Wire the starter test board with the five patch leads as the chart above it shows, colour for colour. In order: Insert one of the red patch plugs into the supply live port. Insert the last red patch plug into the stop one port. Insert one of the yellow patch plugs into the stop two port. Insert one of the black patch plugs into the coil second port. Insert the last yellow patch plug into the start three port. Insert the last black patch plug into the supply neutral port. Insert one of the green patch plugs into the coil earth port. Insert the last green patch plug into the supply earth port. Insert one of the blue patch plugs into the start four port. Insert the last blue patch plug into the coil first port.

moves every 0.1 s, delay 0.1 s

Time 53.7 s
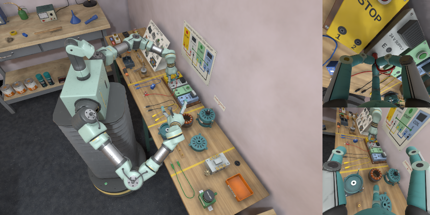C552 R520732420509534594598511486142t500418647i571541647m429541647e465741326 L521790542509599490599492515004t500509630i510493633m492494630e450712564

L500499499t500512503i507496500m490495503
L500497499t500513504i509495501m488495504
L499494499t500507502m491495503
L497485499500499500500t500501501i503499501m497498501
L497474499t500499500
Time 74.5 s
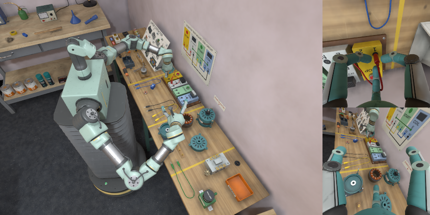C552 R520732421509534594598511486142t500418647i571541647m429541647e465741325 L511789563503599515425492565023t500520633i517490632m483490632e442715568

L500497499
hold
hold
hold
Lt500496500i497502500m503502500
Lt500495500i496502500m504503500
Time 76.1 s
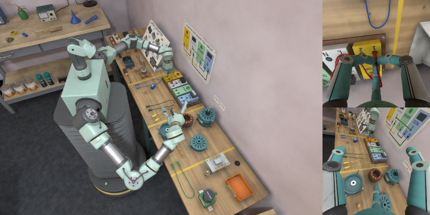C552 R520732421509534594598511486142t500418647i571541647m429541647e465741325 L511788563503599514425493565003t500510633i508495632m492495633e442715568

Lt500493496i492505495m509505494
Li491505494
L499499500t500492495i491505493m510506493
L499503500i490506492m510506492
L499506500t500492494m511507491
L498510500t500491494i489507491m512507491
L498513500499500500500t500491494i488507491m512507491
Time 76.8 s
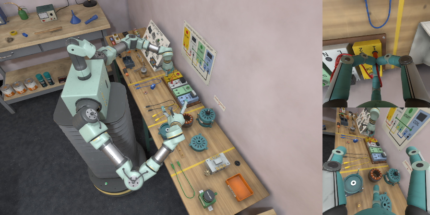C552 R520732421509534594598511486142t500418647i571541647m429541647e465741325 L512789563503599514425493565002t500509632i508495632m492495632e442715568

L498516501t500490494i487507491m513508490
L499516501i487508490
Lt500489493i486508490m514508489
hold
L498515501t500488493i485508489m515509488
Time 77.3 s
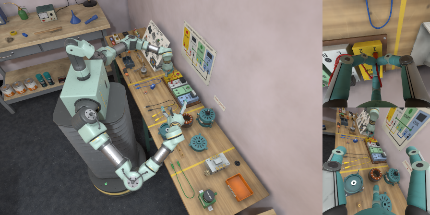C552 R520732420509534594598511486142t500418647i571541647m429541647e465741325 L511790563504599513424494565002t500509631i508495631m492496631e442716568

hold
Li484509488m516509487
L498514501t500487493
L498511501t500492496i489506493m511506492
L498507501t500503500i500499499m499499498
L498503501t500510502i508495502m491495501
L498498501t500512503i510494503m489494502
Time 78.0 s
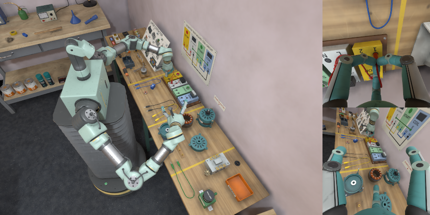C552 R520732420509534594598511486142t500418647i571541647m429541647e465741326 L512791563503599513424494565004t500511630i509496629m491495630e442716568

Lt500511503i512492504m490494503
L498494500t500503501i510493505m495497502
L498487499i503498501e501492501
L499477498i499501500
L499464495500502501500
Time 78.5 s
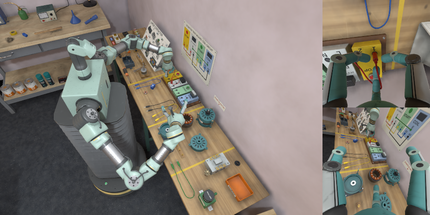C552 R520732421509534594598511486142t500418647i571541647m429541647e465741325 L511789563503599513425494565027t500521633i520488633m481489633e442715569

L498453489498504502500
L497444478495507505500
L496442464493510508500m500500499
L495454448491513511500m501500499
L494472436490515511500
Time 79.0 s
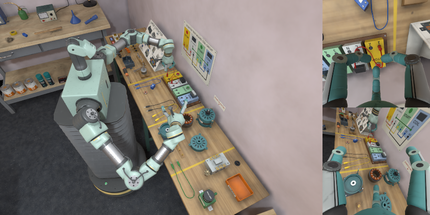C552 R520732421509534594598511486142t500418647i571541647m429541647e465741325 L510768555498600508431493572026t500521633i518490633m481489633e443706570

L492495429489515511500
L492509426489514510500
L492518426489513509500
L492520426488513509500
L492521427488513508500
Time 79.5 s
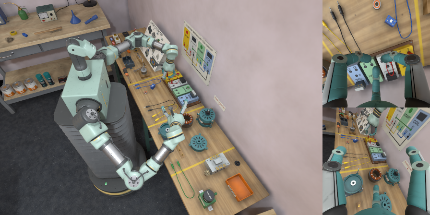C552 R521732421509534594598511486142t500418647i571541647m429541647e465741325 L507768524483598494449496586026t500521633i518490633m482489632e454706562

L492521427488513508500
L492520427488513507500
L492520427487513507500
L491520427486512506500
L492521427486512506500
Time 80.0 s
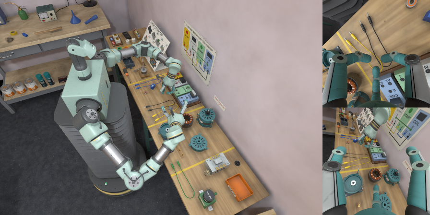C552 R520732421509534594598511486142t500418647i571541647m429541647e465741325 L504778489468593480469509594026t500521633i518490633m482489632e468719546

L491521428486511505500
L491522432487511505500
L487527446489509504500
L484530461491507503500
L484529478494504502500
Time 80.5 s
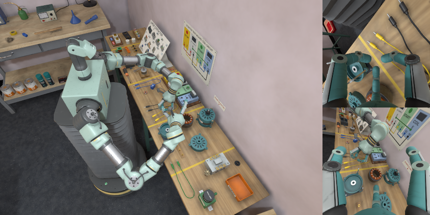C552 R521732420509534594598511486142t500418647i571541647m429541647e465741325 L500788464458586471481523595026t500521633i518490633m482489632e475729532

L486522488496502501500
L492512495498501500500
hold
L499500500
hold
hold
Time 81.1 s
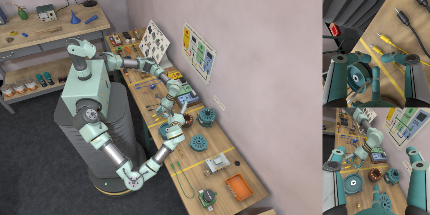C552 R520732420509534594598511486142t500418647i571541647m429541647e465741325 L496795459456584468484527595026t500521633i518490633m482489632e473736528

hold
hold
L498499501
L498499502
hold
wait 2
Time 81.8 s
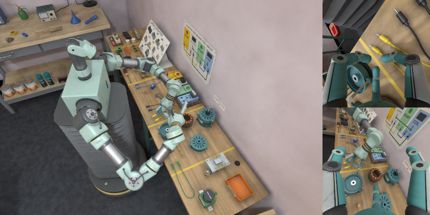C552 R520732420509534594598511486142t500418647i571541647m429541647e465741325 L496795459456584468484527595026t500521633i518490633m482489632e473736529

L494506498500498500500
L489514495500497500500
L483523491500496500500
L482525489499496500500
L484523490
L489518493
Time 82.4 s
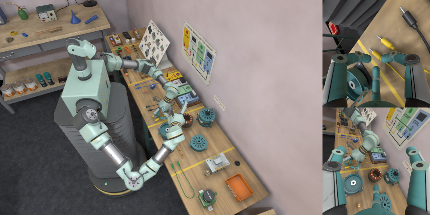C552 R520732420509534594598511486142t500418647i571541647m429541647e465741325 L491802457457584466480527594026t500521633i518490633m482489632e470741529

L494510497
hold
hold
L498502500
hold
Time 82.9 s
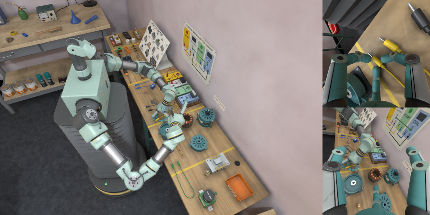C552 R520732420509534594598511486142t500418647i571541647m429541647e465741325 L489806455457584466479527594025t500520632i518490633m482489632e468744528

hold
Lt500496500i496502500m504503500
hold
Lt500496500i496502500
Lt500496500i496502500m504503500
Li496503500m504503500
